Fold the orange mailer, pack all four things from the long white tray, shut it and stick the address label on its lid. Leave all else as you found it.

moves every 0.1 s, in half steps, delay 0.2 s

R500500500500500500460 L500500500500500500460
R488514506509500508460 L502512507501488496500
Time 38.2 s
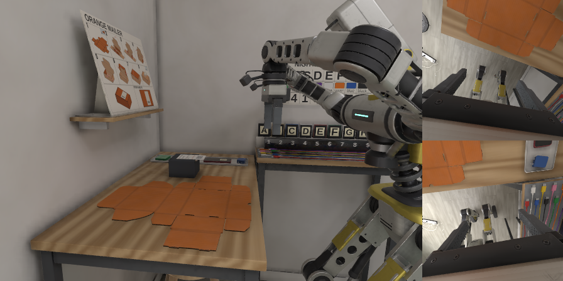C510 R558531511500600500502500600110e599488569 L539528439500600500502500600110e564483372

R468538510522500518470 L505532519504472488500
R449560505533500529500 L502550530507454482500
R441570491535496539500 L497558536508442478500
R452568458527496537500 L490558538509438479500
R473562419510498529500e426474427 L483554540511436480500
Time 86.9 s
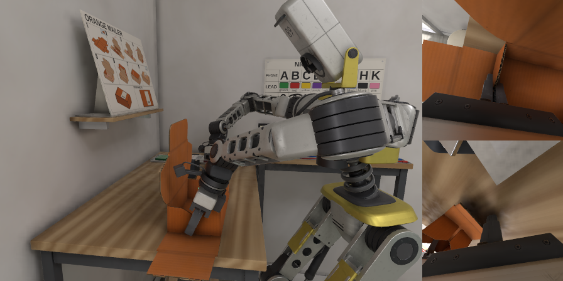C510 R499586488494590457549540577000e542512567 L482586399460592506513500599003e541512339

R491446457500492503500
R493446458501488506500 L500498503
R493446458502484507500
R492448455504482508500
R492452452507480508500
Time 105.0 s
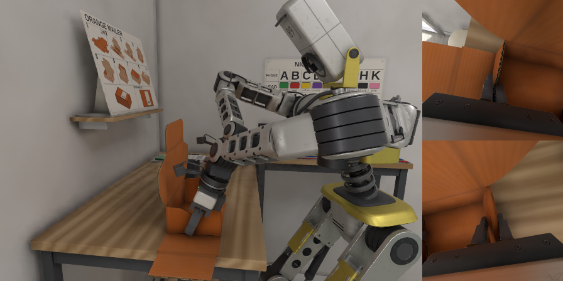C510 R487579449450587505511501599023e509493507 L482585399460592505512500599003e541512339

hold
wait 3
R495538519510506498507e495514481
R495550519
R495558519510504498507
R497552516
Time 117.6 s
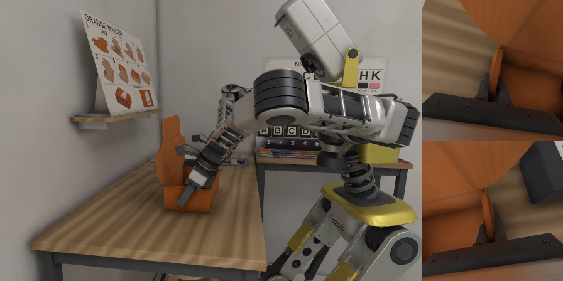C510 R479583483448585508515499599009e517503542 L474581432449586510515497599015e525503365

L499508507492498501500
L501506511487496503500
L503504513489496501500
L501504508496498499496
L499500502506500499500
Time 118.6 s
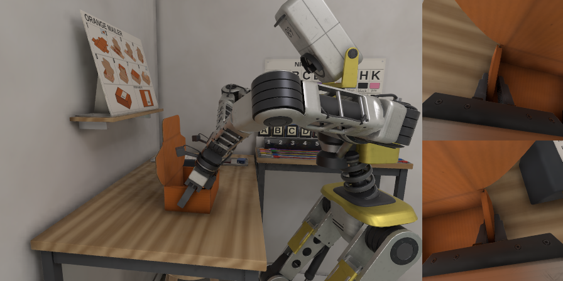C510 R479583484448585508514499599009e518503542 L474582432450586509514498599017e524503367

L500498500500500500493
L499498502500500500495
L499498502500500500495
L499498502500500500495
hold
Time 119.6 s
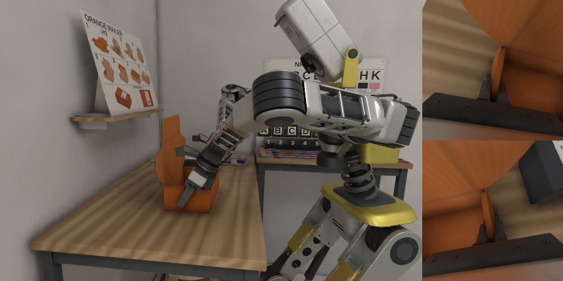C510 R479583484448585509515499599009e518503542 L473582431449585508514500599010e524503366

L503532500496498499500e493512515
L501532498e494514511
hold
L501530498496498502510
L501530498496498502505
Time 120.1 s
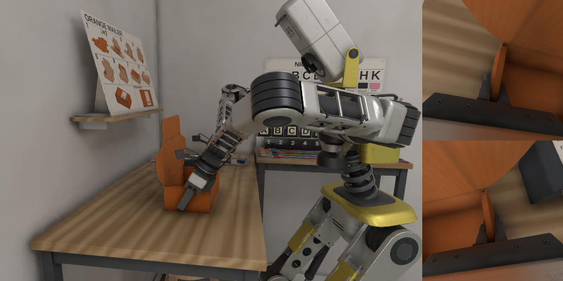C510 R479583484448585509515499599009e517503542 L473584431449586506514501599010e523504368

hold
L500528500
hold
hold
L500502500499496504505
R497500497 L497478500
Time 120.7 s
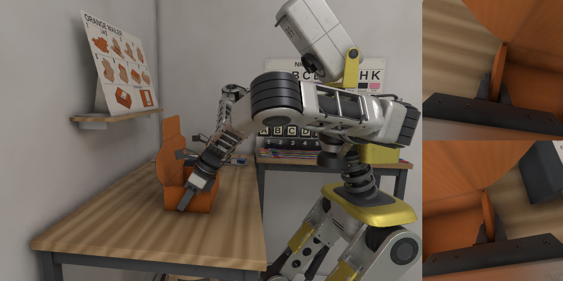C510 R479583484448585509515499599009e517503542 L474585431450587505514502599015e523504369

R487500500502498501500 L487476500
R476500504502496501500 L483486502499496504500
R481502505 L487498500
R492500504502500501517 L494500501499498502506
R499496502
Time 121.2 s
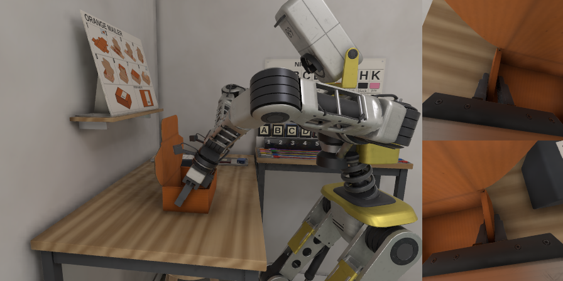C510 R476583484447585507512499599009e518503542 L471581432449586504512503599020e523502369

R503490500 L503496500
R514468499 L510472498
R528444500498502499503 L519444495501498498500
R538434500492512494500 L524434489505482494500
R539438503489522486506 L524438480513464487503
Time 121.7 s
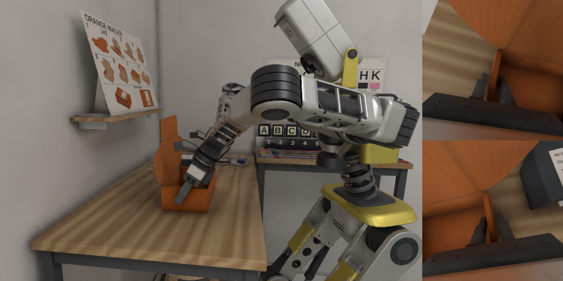C510 R478578484447584508512498599029e518502543 L472577431449586503511503599026e524500369

R533448506482536478500 L519450474517448483500
R528456510476546470505e524482522 L514458470518440478504
R525466510476546470500e520488519 L511464468517438475500
R520474511479540475500e518498519 L509466464519438477500
R510486526483540486500e523504526 L507470459518436478500
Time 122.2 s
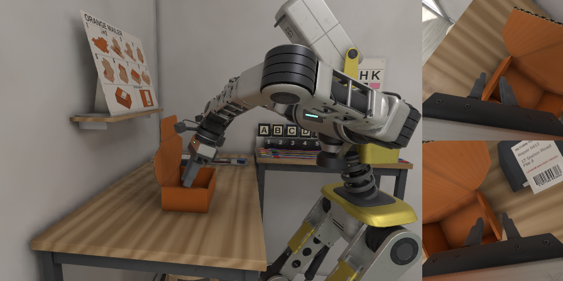C510 R487564486465594506541509591040e525495549 L478563425462592496471492595031e528493365

R499494546488544496507 L505476455518436478505
R496498562488554498500 L504478454519438477500
R496500572487562500504 L502480453519438477500e515498476
R496500574486564501500 L502478453518438478500
R495500576487564500504 L501478454518438478504
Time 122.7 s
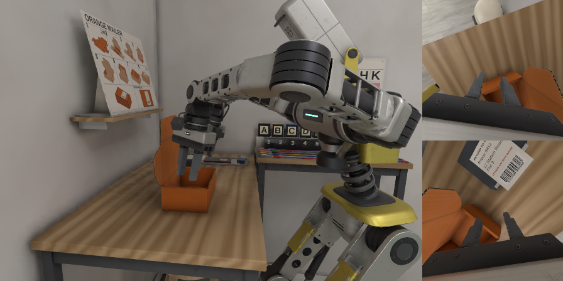C510 R488561496476597504576516563051e532497557 L479555414485599497421490561036e531492359

R495500576486564499500 L503480458516446480500
R494500575486566499504 L502486466513456484500
R495498576487566500500 L501492480508474491500
R496498574487564500504
R495498576486564501500 L500500500
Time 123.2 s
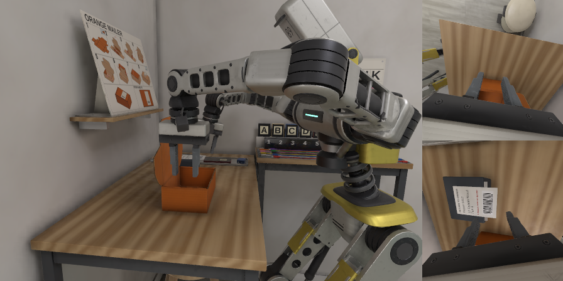C510 R487561517480598505598520506059e545504568 L480550403501600508401500516040e534493353

R495498576486564501504
R495500576487564500500
R495500573487564500503
R496500566487558500500
R496500556490550500503
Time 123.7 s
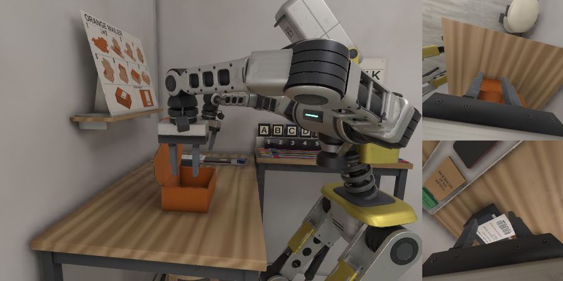C510 R486560537482598503583517448070e556510573 L480550403502600509401500514040e535493352

R484506549493542497500
R471514546495540493504
R458520551496544492500e464480487
R455522559496550492504e461476484
R451520563495554493500
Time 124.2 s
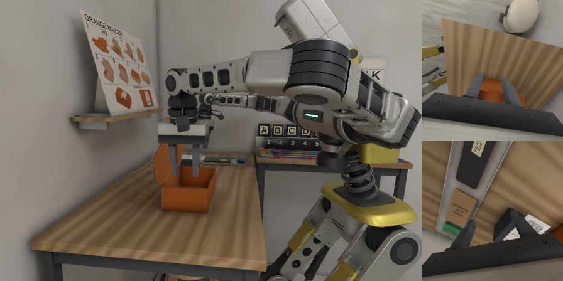C510 R481562551486599503553509416077e558512574 L480550403502600509401500514040e535493352

R451522563495556491505
R451524563495556491500
R452522562496554492503
R459520554495548493500
R465516544497538495500
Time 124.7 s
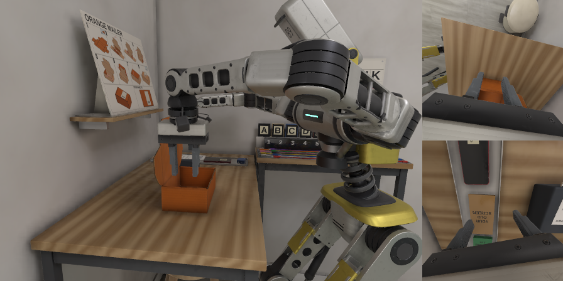C510 R469568568496600502506502400089e544507568 L480550403502600509401500514040e535493352

R480510525500522497500
R491504508500508500500
hold
R500500500
R502504501500500500476
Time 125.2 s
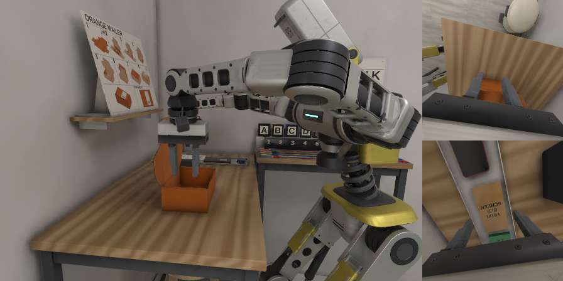C510 R463571576500600500482500402089e533509560 L480550403502600509401500514040e535493352

R500522503
R499544502500500500462
R497556500
R499554502
R500542500
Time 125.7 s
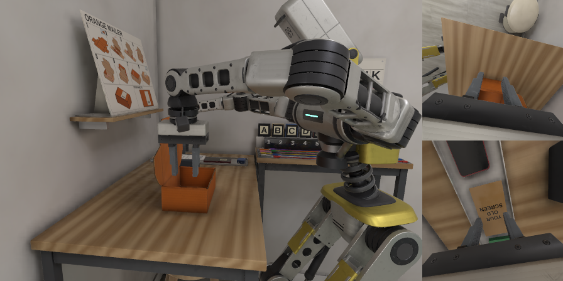C510 R463577576500600500482500402046e532510560 L480550403502600509401500514040e535493352

R500528500
R500512503
R501510508
R503510513
R503508513
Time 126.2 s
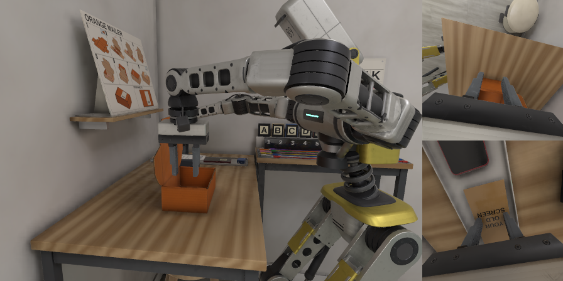C510 R462584576500600500482500402046e531514559 L480550403501600509401500514040e535493352

R504502508
R502496504500500500538
R502494501
hold
hold
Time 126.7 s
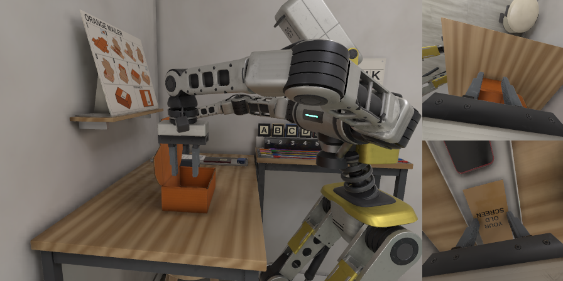C510 R463584578500600500482500402076e531514559 L480550403502600509401500514040e534493352

R500502500
R500510500
R500518497
R500516497
R498508499500500500489
R498504499
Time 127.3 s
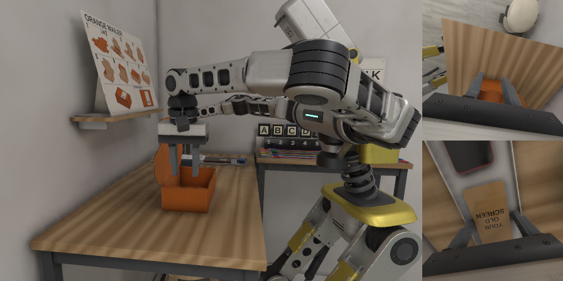C510 R463585578500600500482500402084e531515559 L480550403502600509401500514040e535493352

hold
R500502497500500500497
hold
R500502500
R500502500500500500490
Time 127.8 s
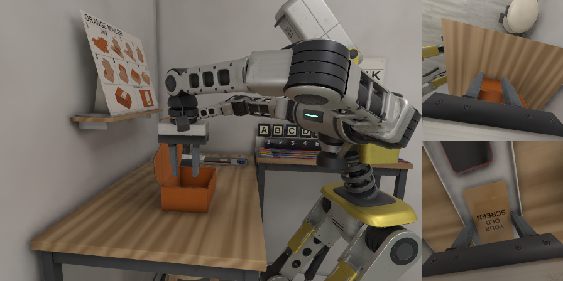C510 R463586578500600500482500402075e531515559 L480550403502600509401500514040e534493352

hold
R500500500
hold
R500494500
R500468500
R499446502
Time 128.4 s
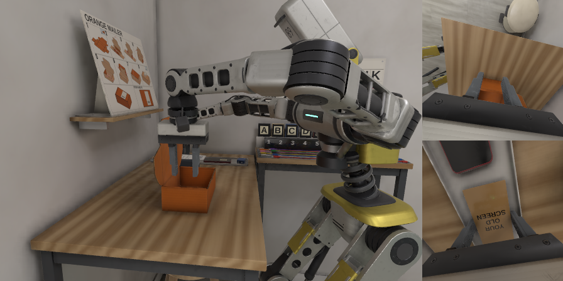C510 R463586577500600500482500402074e531515559 L480550403502600509401500514040e535493352

R500458500
hold
R502500501
hold
R501494498
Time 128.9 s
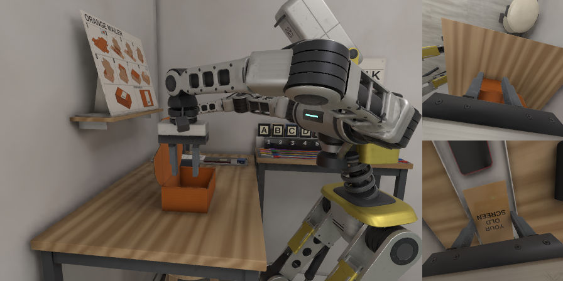C510 R463579577500600500482500402074e532512560 L480550403502600509401500514040e535493352

R510474485e517478511
R524452468500498500500
R540440447500488500500
R551442433498476499500
R559456421498460499500
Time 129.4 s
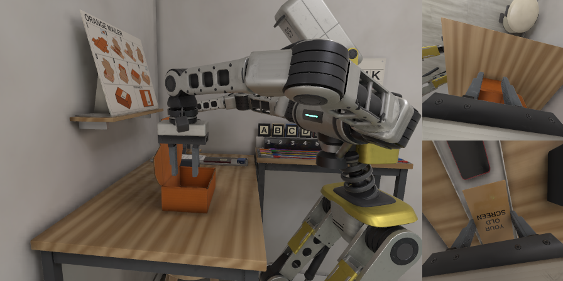C510 R465573574500600500482500402074e536508563 L480550403502600509401500514040e534493352

R564470415500446497500
R562480411500440497500
R557484407498442499500
R545490400498446499500
R534494394498450499500e488486493
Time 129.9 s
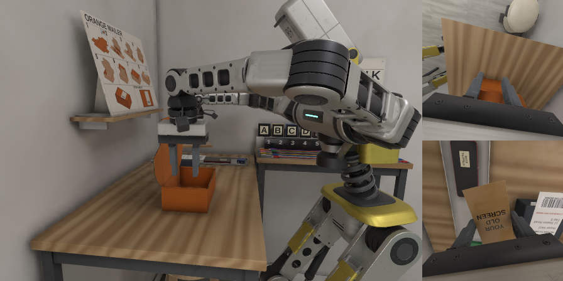C510 R480563554500600501521501402074e550508571 L480550403502600509401500514040e534493352

R527498391500452497500
R524498391498454499500
R524500391498454499500
R523500390498454499500
R521500391498454499500e447468460
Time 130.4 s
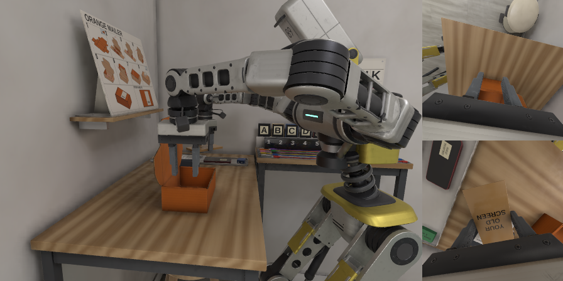C510 R489561526500600501562501421074e547505569 L480550403502600509401500514040e534493352

R517500390498456499500
R503498392499460502500
R490500392499464502500
R475502395498470499500
R463502396498474499500e434484410
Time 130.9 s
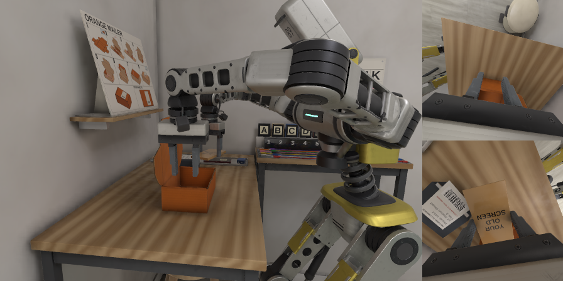C510 R494561497500600501588500453074e532497557 L480550403502600508401500514040e534493352

R461502396500474500500e440488405
R459504398499474502500e449496404
R463520403499476502500
R467540417499478502500
R479572450
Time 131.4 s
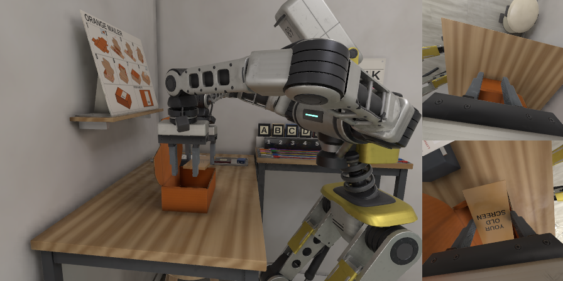C510 R485562469501600501597499477074e515494533 L480550403502600508401500514040e534493352

R490594481499496502500
R496586499
R499562502
R499542502
R500532503500500500510
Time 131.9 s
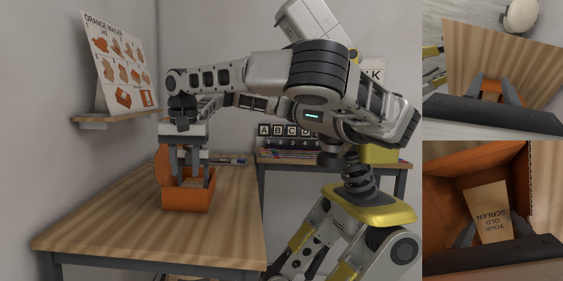C510 R480580457501600500599500487074e508504520 L480550403502600509401500514040e534493352

R499518502500500500509
hold
hold
hold
hold
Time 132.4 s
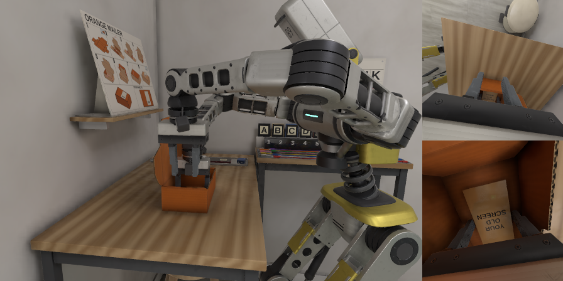C510 R480587457500600500599500487083e507507519 L480550403502600509401500514040e535493352

R500456500
R500410500e511450509
R500386500
R502396504500502500500
R510434529500508500500
R522474559500514500500
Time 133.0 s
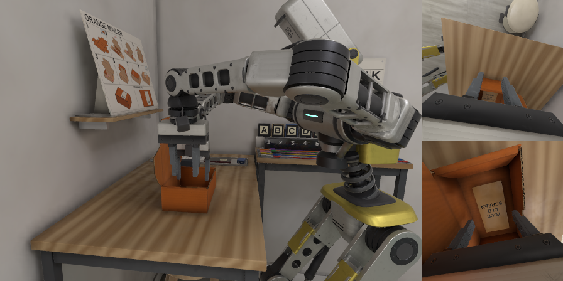C510 R480568457500600500599500487083e509499521 L480550403502600509401500514040e534493352

R531494582501520498500
R536496596501524498497
R539494601500526500500e554496592
R539494601500526500500e561502590
R536496601501524498500e564510583
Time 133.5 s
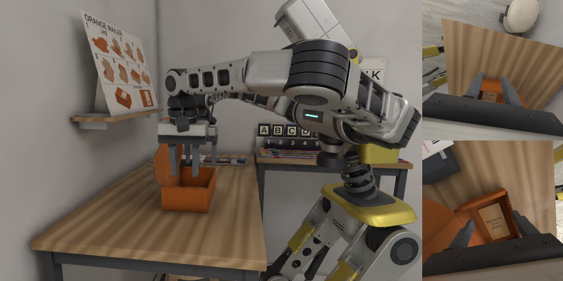C510 R487562476500600500596500471080e517495537 L480550403502600509401500514040e534493352

R532498603501526498500e571518581
R525498605501534498500e575524576
R520498606501544498500e575528566
R517500606501548498500
R514502607501548498500
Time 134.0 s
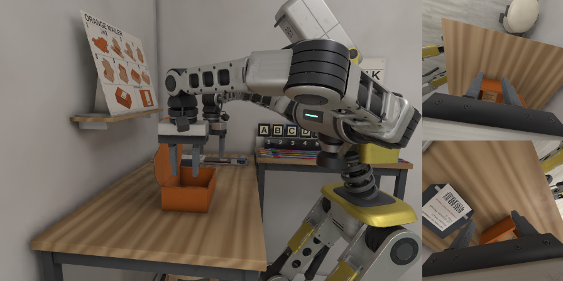C510 R496561503500600500584500446080e536498560 L480550403502600509401500514040e535493352

R513502608500546500500
R511502610503546500500
R511502610503548500500
R511506607501548498500
R511512607500550500500
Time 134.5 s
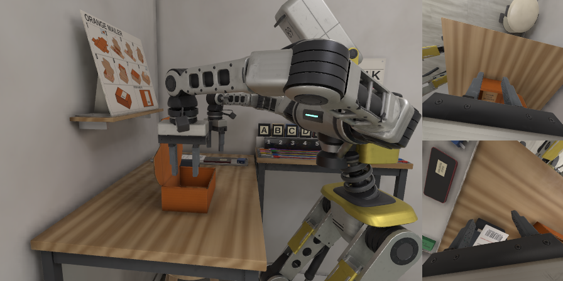C510 R500561532500600500553500415080e556510573 L480550403502600509401500514040e535493352

R512522605503550500500
R511530604503552500500
R511534601501552498500e537528502
R511532588500546500500e530526501
R509526572502538501500e523516500
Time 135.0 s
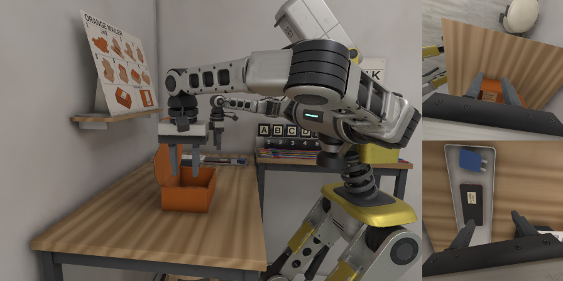C510 R503567560500600500509500400080e571520577 L480550403502600509401500514040e535493352

R504514542503522500500e508510499
Re503504500
R499500502
hold
R500504500
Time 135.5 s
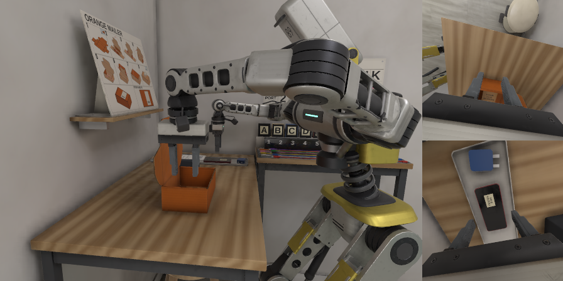C510 R505571572500600500487500401080e576524577 L480550403502600509401500514040e535493352

R500524500
R501544498
R503554500
R502554501
R500544500
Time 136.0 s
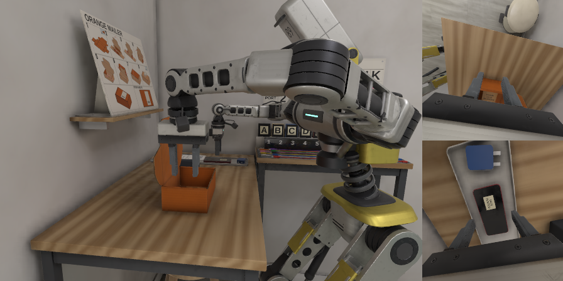C510 R505577572501600500487500401080e576524577 L480550403502600509401500514040e534493352

R500532500
R500518500
R500510500499502502484
hold
R500502500500500500500
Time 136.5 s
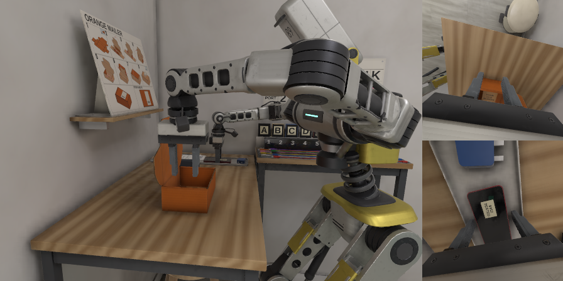C510 R505586572500600500487500401080e576523577 L480550403502600509401500514040e534493352

R500502500500500500497
R500502500500500500490
hold
R500500500
hold
R500494500
R500468500
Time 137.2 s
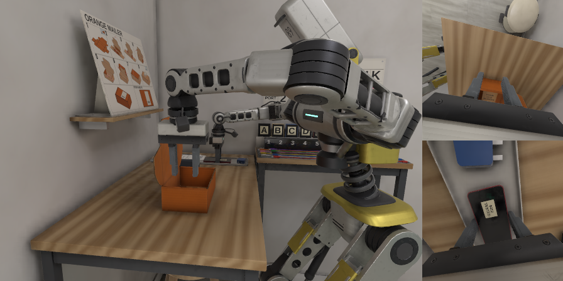C510 R505586572500600500486500401065e576523577 L480550403502600509401500514040e534493352

R500446500
R500456500
hold
hold
hold
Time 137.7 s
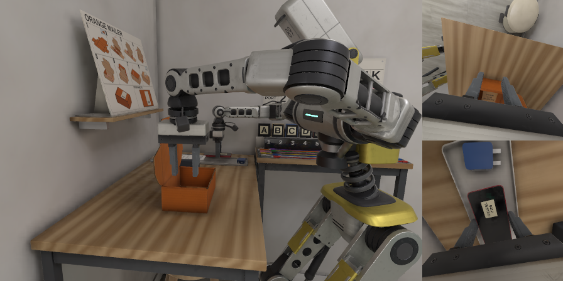C510 R505578572500600500486500401065e577524577 L480550403502600509401500514040e534493352

R497470485
R495444465500496500500
R493434445500484500500
R491442428500468500500
R490454414500450500500
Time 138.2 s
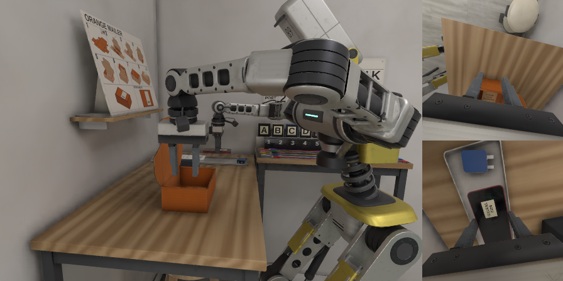C510 R504571568500600500489500401065e576523577 L480550403502600509401500514040e534493352

R489468406500438500500
R487480399500438500500
R486486393498442499500
R487492392498448499500
R487496392500452500500
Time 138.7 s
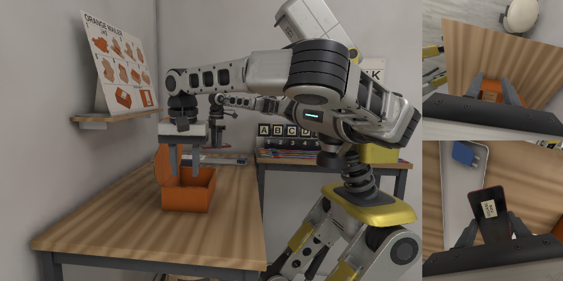C510 R501562543500600501537501407065e566516576 L480550403502600509401500514040e534493352

R487498389500452500500e427452469
R485498388497452500500
R486496391497452500500
R486498391500454500500
R480500391500456500500
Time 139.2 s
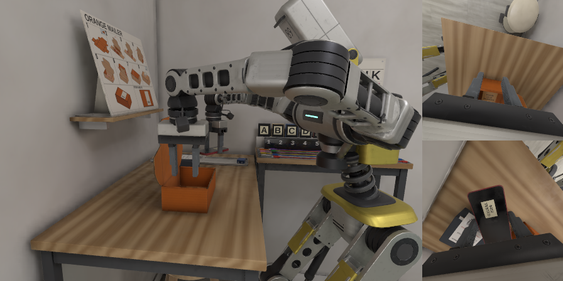C510 R498561514500600500574500433065e547505569 L480550403502600509401500514040e535493352

R474500392499462502500
R469500392497468500500
R465500394497472500500e431480413
R461500396499474502500
R461502396499474502500
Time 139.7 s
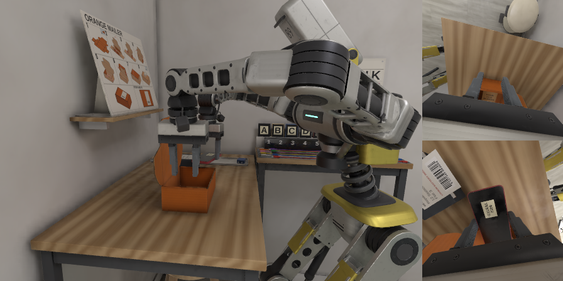C510 R491561485501600500593500463065e526498551 L480550403502600508401500514040e535493352

R461510399500474500500
R465526407499474502500
R475558436499484502500
R486586470
R492584494e489536486
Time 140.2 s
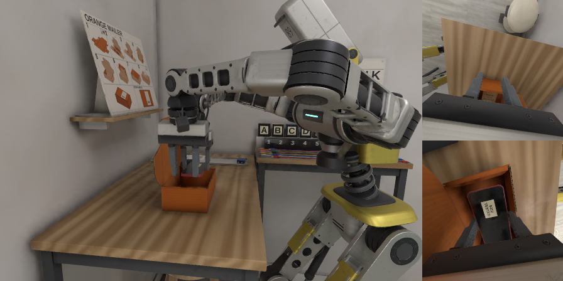C510 R482565459501600500599500487065e511498526 L480550403502600509401500514040e534493352

R497564500
R499542502
R500532503500500500510
R497518503500500500509
hold
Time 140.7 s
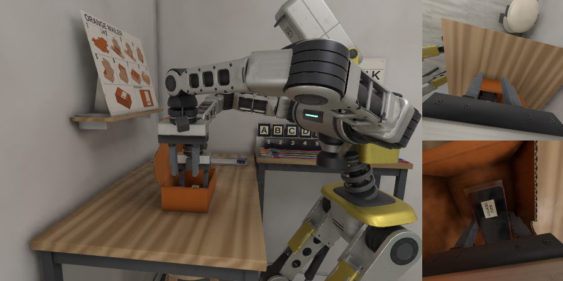C510 R481583457500600500599500487065e508506520 L480550403502600509401500514040e535493352

hold
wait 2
R500460500
R500418500
R500396500
R503406505499502502500
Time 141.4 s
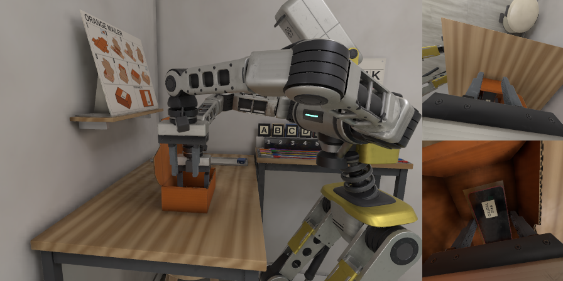C510 R481582457500600500599500487074e508506520 L480550403502600509401500514040e535493352

R509440528490506502500
R516476554481512505504e536490589
R521494579472520509500
R527496591467522509503
R528496595466522511500
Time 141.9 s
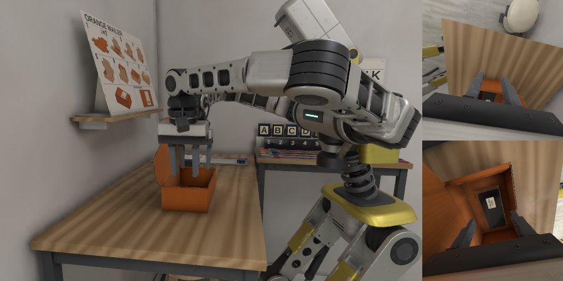C510 R483563463497600493598501483078e513498532 L480550403502600509401500514040e535493352

R527496597466524511503
R524494597464524509500
R517496599467526509500
R504498603477532507500
R488500606489538504500
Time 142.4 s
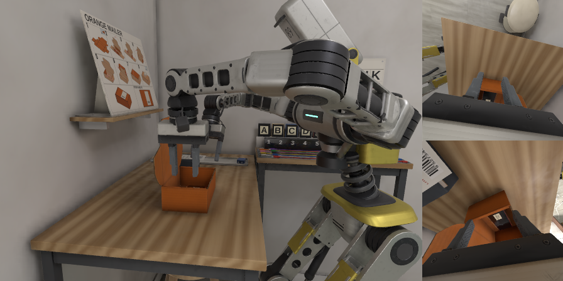C510 R490561488483592464592502462084e541508566 L480550403502600509401500514040e535493352

R474500605497540500500
R464500602500542500500
R459502601501542498500
R461502602501544498500
R460502604500544500500
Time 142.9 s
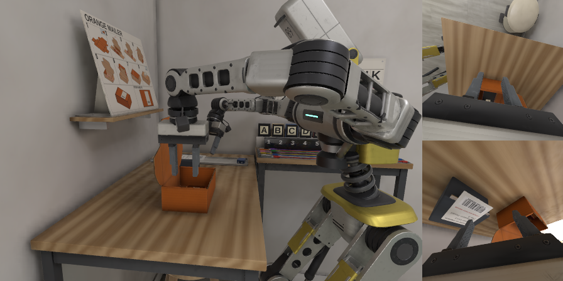C510 R486561515466586463574500433084e564516576 L480550403502600509401500514040e535493352

R460502604502542501500
R455504600502542501500
R450508593500544500500
R439516587500542500500
R432524581503540500500
